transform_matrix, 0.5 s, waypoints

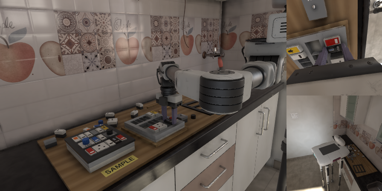R 570 102 885, 0 0 -100, -97 26 0, 44. Base. Camera 223 790 1219, 55 -79 -27, -83 -55 -7
matrix: -0.262 -0.965 -0.002 0.570 -0.965 0.262 0.003 0.102 -0.002 0.002 -1.000 0.885; gripper: 0.044
base: 0.000 0.000 0.000

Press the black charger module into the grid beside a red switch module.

matrix: -0.262 -0.965 -0.006 0.569 -0.965 0.262 -0.005 0.102 0.006 0.005 -1.000 0.887; gripper: 0.059
